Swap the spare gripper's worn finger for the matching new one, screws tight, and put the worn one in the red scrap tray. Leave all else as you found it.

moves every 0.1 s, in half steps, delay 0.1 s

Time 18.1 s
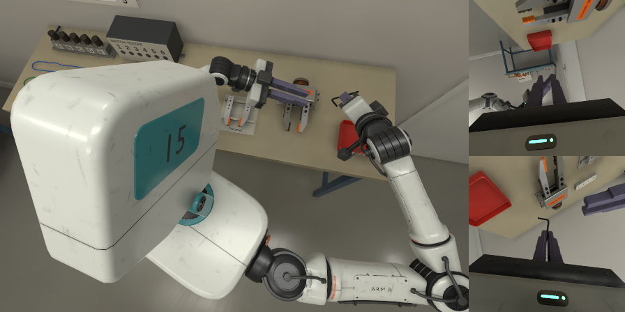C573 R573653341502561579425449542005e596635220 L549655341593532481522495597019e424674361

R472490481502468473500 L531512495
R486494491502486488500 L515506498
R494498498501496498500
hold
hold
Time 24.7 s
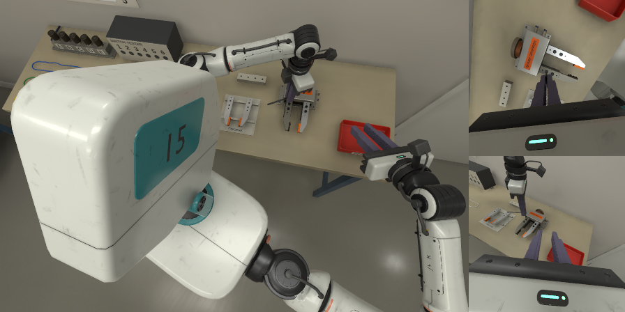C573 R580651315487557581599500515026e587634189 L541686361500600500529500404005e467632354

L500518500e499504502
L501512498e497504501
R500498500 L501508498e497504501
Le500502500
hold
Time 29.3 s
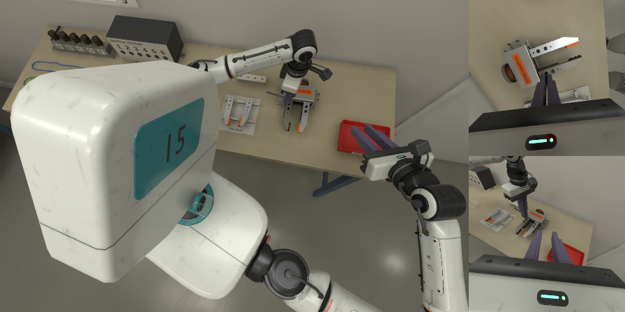C573 R580651315487557581599500515026e587635189 L541690362500600500460500408005e468640353

L501500498500504500500
L502494501500518500500
L502486501500536500500
L503488503500568500500
L505496506500598500500
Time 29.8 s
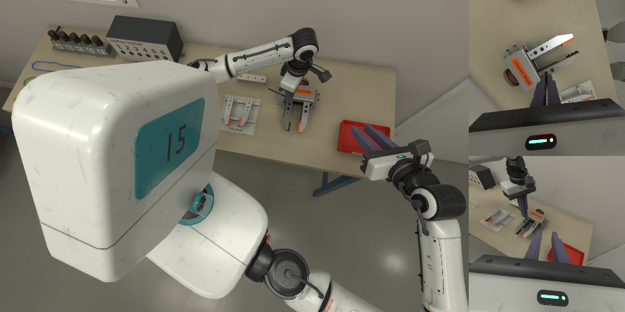C573 R580651315487557581599500515026e587635189 L541688362500600500442501419005e468639353

L506500506499610502500e508484494
L509500505500612500500e508484494
L508498500500612500500e507492492
L506500500500612500500e506494494
L507500498500612500500
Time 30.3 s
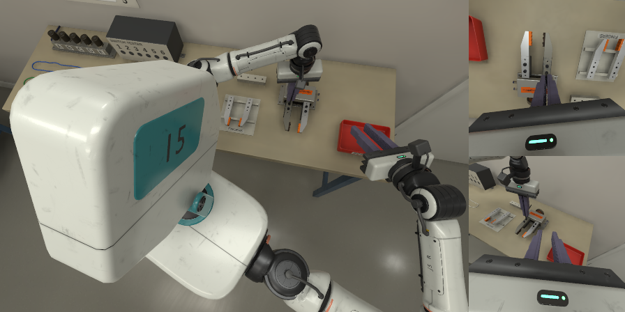C573 R580651315487557581599500515026e587634189 L543688363500600500401500511005e470636352

L508500496500612500500
L506500494502612501500
L506498495503612499500
Re500502500 L504498495500612500500e500490500
L500500494500610500500
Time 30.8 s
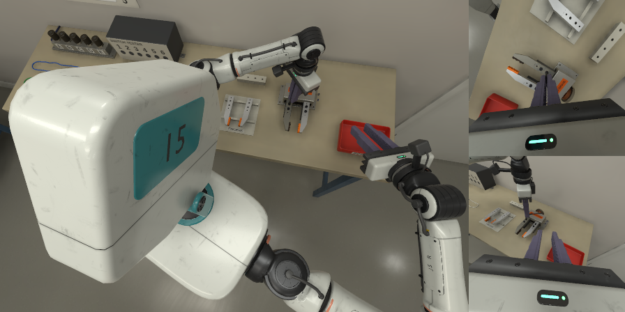C573 R580651315487557581599500515026e587634189 L545688362500600500464500593005e472635350

L500500492500610500500
L499500491500612500500
L498500493500612500500
L495500494500612500500e492494506
L494500494500612500500
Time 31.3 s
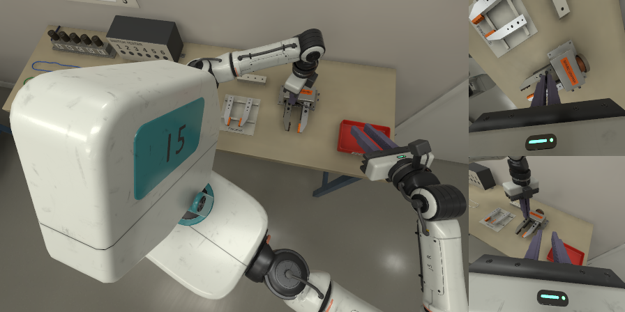C573 R580651315487557581599500515026e587634189 L544688360500600500565500576005e471634351

L493500496500612500500
L492500498500612500500
L494500500500612500500
L493500502500612500500e489494507
L493500502500612500500
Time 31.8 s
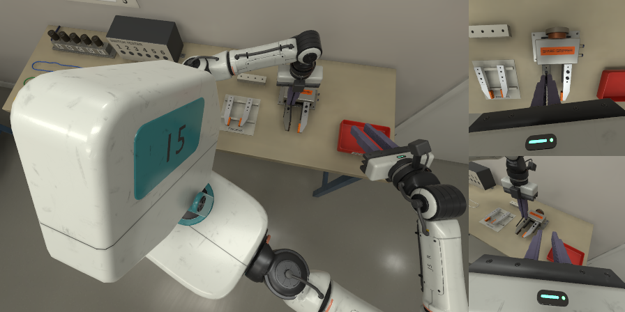C573 R580651315487557581599500515026e587634189 L542688359500600500598500478005e469634353

L492500504500612500500
L494502506500604500500
L497508503500562500500
L500514500500512500500
L503510499500454500500
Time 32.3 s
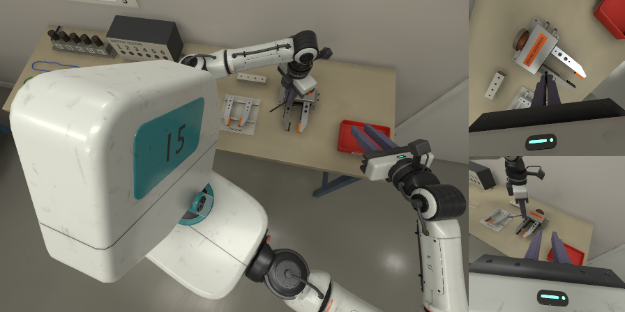C573 R580651315487557581599500515026e587634189 L541689360500600500551500414005e467634354

L506504495500408500500e501500496
L508502496500388500500
L508502496500384500500
L509502499500384500500
L508502500500386500500e509498492
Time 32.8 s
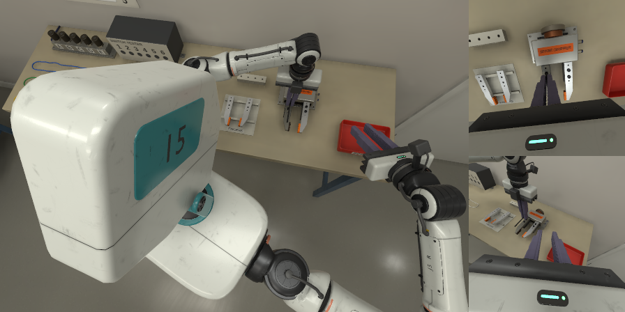C573 R580651315487557581599500515026e587635189 L542690359500600500599500489005e468635353

L508502502501386498500e505494497
L507502504501386498500
L506502506500386500500
L505502506500384500500
L504502508500384500500
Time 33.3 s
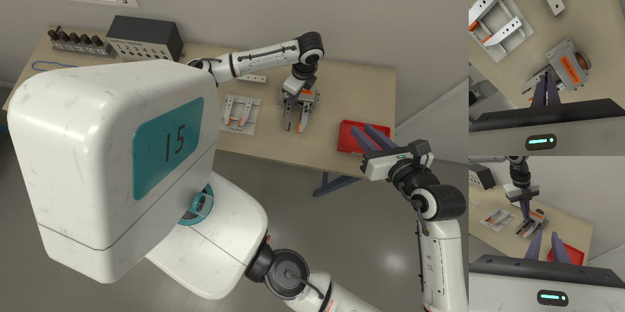C573 R580651315487557581599500515026e587634189 L545690360500600500545500589005e471635351

L502502507498386499500
Re500502500 L500502508498386499500e500500500
L498502508500384500500e499500502
L496502507500384500500e495500503
L494502505500386500500
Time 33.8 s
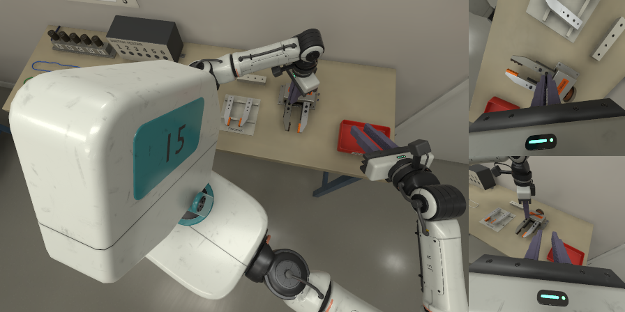C573 R580651315487557581599500515026e587634189 L544690362500600500449500586005e471635350

L494502505498386499500
L493502502498384499500
L492502500500384500500
L492502500500386500500
L492502498498386499500e494508506
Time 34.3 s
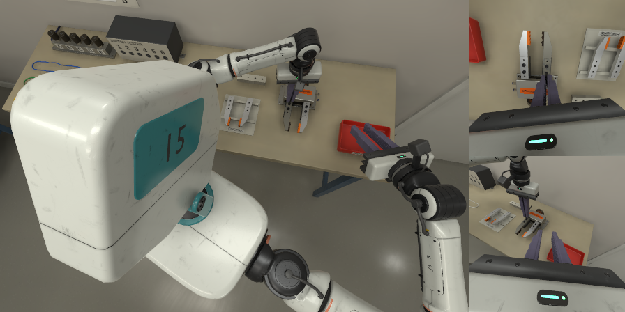C573 R580651315487557581599500515026e587634189 L542690363500600501400500492005e470637352

L493502496498384499500e494504506
L494502494500384500500e492506506
L496502492500394500500
L497502495498436499500
L501502498498478499500
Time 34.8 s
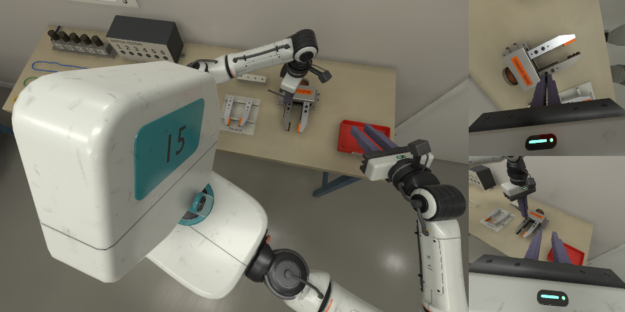C573 R580651315487557581599500515026e587635189 L541689362500600501456500410005e468639353

hold
hold
L502494501500516500500
L502486501500538500500
L503486503500570500500
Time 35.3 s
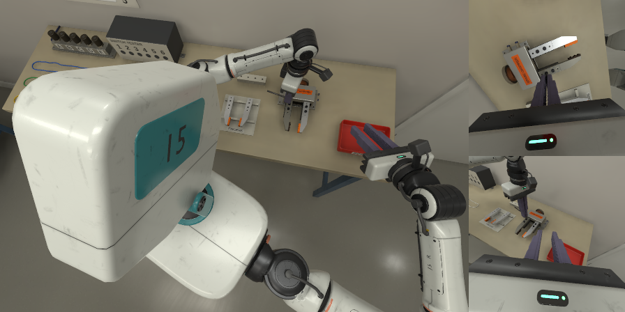C573 R580651315487557581599500515026e587635189 L541689362500600500452500412005e468639353

L505496506500598500500
L507500504500610500500
L510500503500612500500e506486495
L508498502500612500500
L506500500500612500500
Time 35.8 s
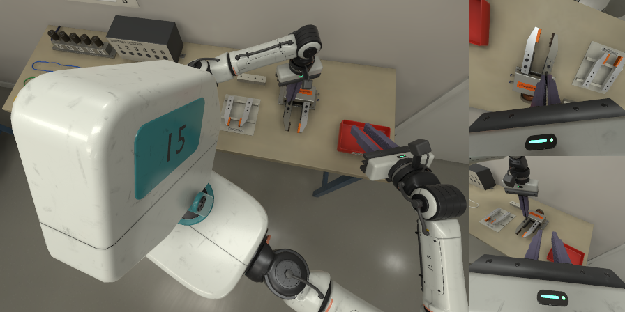C573 R580650315487557581599500515026e587634189 L543688363500600500401500489005e470636352

L509502499500612500500
L508500496500612500500
L506498495501612498500
L504498495501612498500e500492500
L504500495502610501500
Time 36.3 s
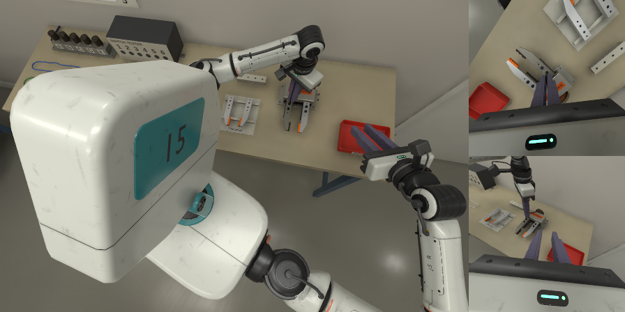C573 R580651315487557581599500515026e587634189 L544688362500600499444501583005e471635350

L502500492502610501500
L500500492500612500500
L498500493500612500500e494494505
L496500492500612500500
L495500494500612500500
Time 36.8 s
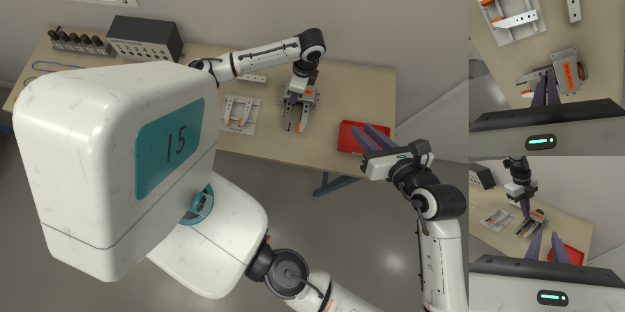C573 R580650315487557581599500515026e587635189 L544687360500600500547500588005e471634350

L494502494500612500500
L493500496500612500500
L492500498500612500500e491494508
L492500500500612500500e493490508
L493498502500612500500
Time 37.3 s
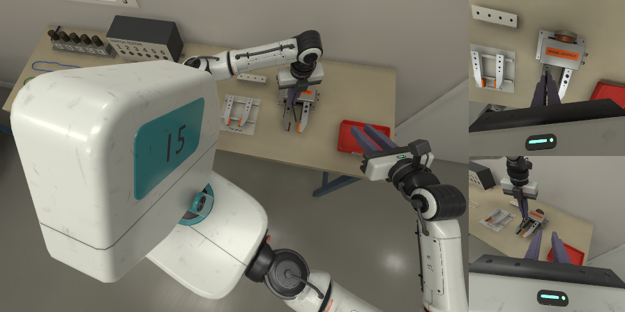C573 R580651315487557581599500515026e587634189 L543688359500600500600500500005e469634352

L493498502500612500500
L494500505500610500500
L494502506500602500500
L497508503500564500500
L500514500500514500500
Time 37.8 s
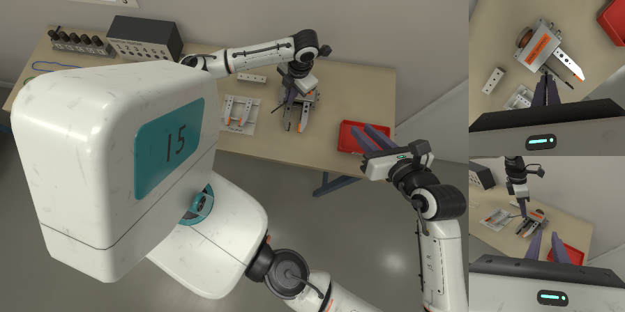C573 R580651315487557581599500515026e587634189 L541688360500600500554500416005e467634354

L503510497500454500500
L506504495500406500500e501500496
L508502496500388500500
L508502496500386500500
L509502499500386500500
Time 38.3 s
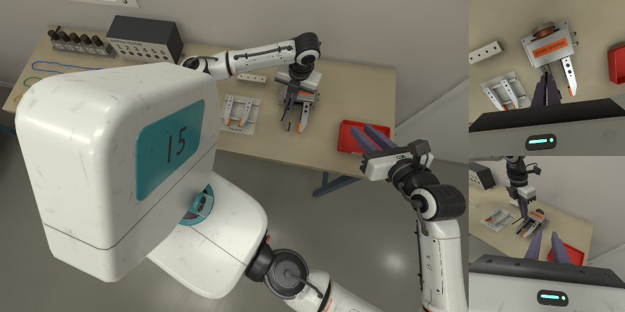C573 R580651315487557581599500515026e587635189 L542689359500600500594500467005e468634353

L508502500501386498500e503498497
L508502502501384498500
L507502504498384499500
L506502506498386499500
L505502506500386500500
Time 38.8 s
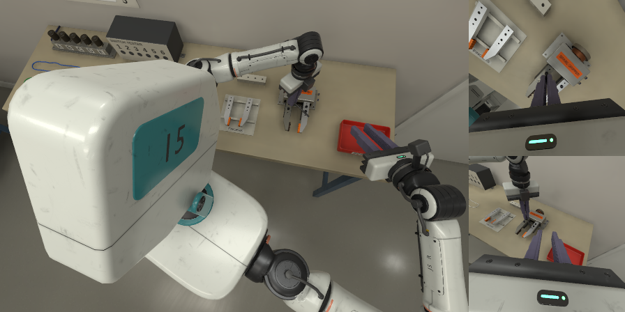C573 R580651315487557581599500515026e587634189 L544689360500600500571500570005e470635352

Re500502500 L504502508500384500500e506498494
L502502507500384500500
L500502508500386500500
L498502508498386499500
L496502507498384499500e499500504
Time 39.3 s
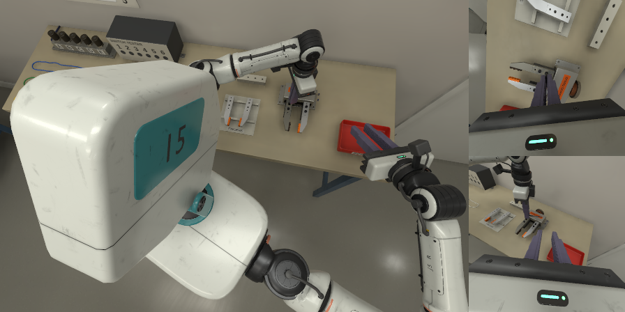C573 R580651315487557581599500515026e587634189 L545689362500600500469500595005e471636350

L494502505500384500500
L494502505500386500500
L493502502498386499500
L492502500498386499500
L492502500498386499500e493506508
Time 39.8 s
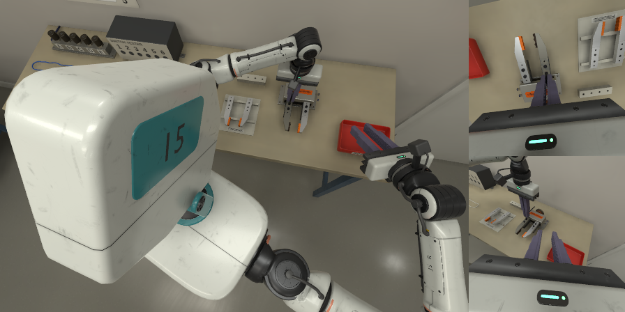C573 R580651315487557581599500515026e587634189 L543689363500600500401500514005e470637352

L492502498498384499500e493500508
L493502496500384500500
L495502494500386500500
L496502492498394499500
L499502496498434499500
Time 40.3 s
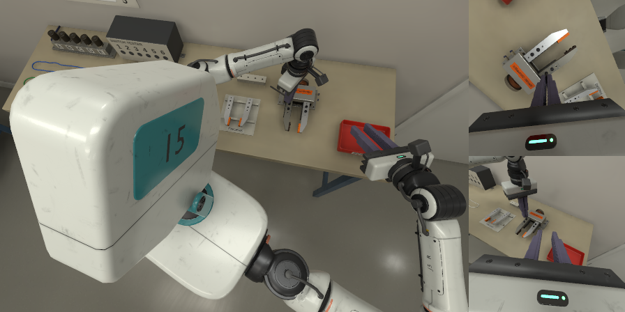C573 R580650315487557581599500515026e587634189 L541689362500600500443500418005e468639353

L501502498500478500500
hold
hold
L502494501498516499500
L501486503498538499500
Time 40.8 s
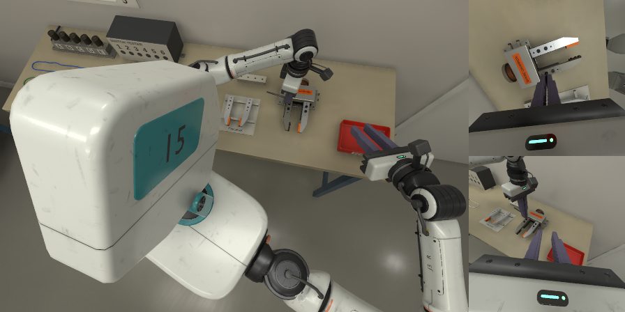C573 R580651315487557581599500515026e587634189 L541689362500600500459500409005e468640353

L503486503500570500500
L505496504502598501500
L507500504500610500500e503486497
L507500504500610500500e503486497
L508498502500610500500e506490495
